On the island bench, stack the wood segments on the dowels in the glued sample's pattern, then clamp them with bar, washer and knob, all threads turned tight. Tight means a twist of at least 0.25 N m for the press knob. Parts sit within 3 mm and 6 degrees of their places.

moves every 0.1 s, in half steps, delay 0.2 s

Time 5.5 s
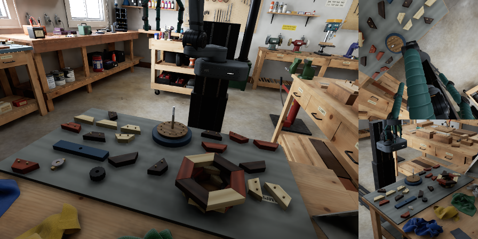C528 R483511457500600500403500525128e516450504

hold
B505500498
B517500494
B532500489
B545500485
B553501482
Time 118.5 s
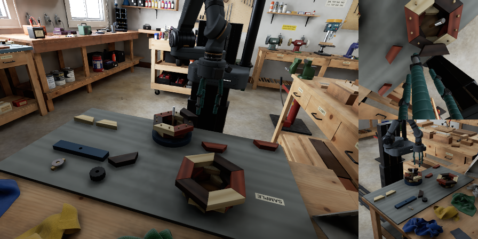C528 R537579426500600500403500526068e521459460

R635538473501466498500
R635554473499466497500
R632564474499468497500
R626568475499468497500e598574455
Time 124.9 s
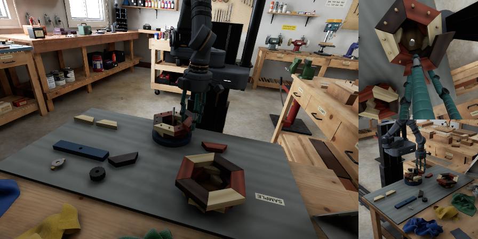C528 R519588412500600500492500600061e513468450

hold
R500494500500500500507
R502486501
R502472501
R506462499500502500500
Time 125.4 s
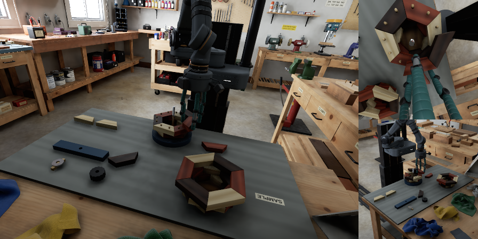C528 R519587412500600500492500600061e513467450

R525466490501508498500
R549480481501512498500
R575496474500518500500
R590506469502522501500
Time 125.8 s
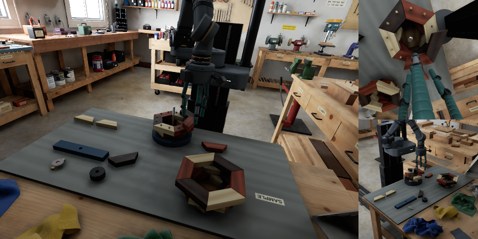C528 R522580412500600500495500600068e514464453

R583518472500520500500
R563532478500516500500
R536546487498510499500
R513556494e516538477
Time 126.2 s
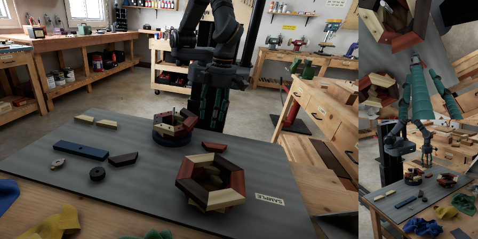C528 R539581406500600500510500600068e523467447

R501562498e509540482
R500560500
R500548500
R500536500
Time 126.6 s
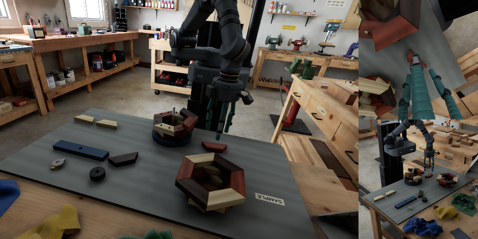C528 R544593404500600500514500599068e528475440

R500522500
R500510500
hold
hold
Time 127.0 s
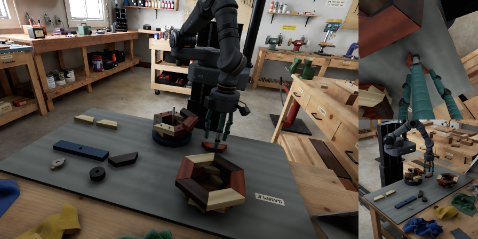C528 R544601404500600500514500599068e530480437

hold
R499506502
R499512502
R500520500
R501524498500502500475
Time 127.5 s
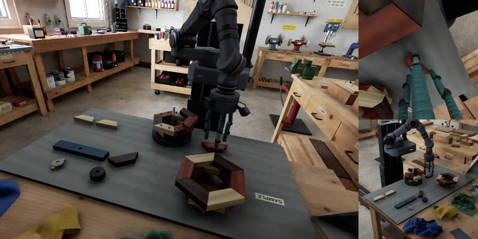C528 R544602404500600500514500599068e530480437

R501520498
R500514500500500500500
hold
hold
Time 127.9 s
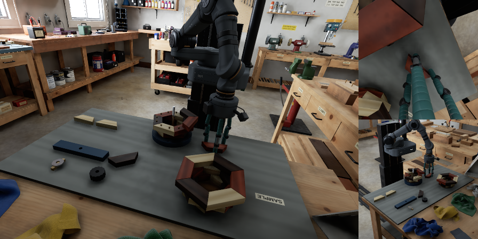C528 R544607404500600500515500599061e531483435

R501496506500498500500
R506488518500492500500
R514466546500482500500
R520442578500472500500
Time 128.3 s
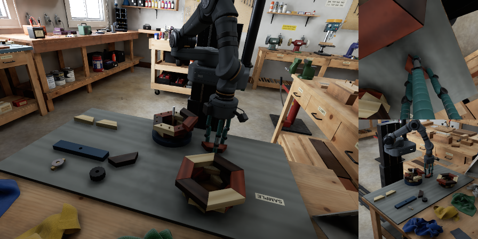C528 R544607404500600500514500599052e531483435

R515416608502460501500
R498404624502452501500
R456406616503450499500
R413418594504450500500
